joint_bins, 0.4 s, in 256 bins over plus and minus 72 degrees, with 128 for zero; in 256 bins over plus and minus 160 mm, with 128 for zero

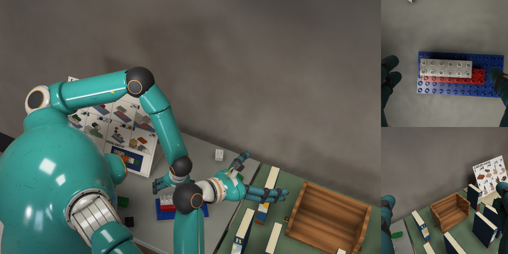R joints 27 74 44 135 -113 83 -52, 427 -381 536, 98 7 -21, 6 -100 -4, 126, tips 0 -75 146, 12 74 147, -12 74 147. L joints 139 2 -131 93 -51 51 62, 380 -8 103, 11 36 -93, 93 -37 -4, 116, tips 0 67 145, 12 -66 147, -12 -66 146. Torso joints 469. Base. Camera -168 -971 1439, 39 62 -68, 87 -48 6

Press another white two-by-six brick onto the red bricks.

128 128 129 129 129 129 128 255 128 128 128 128 128 128 128 128 128 129 128 128 130 128 127 129 234 128 128 128 128 128 128 128 128 128 128 124 129 128
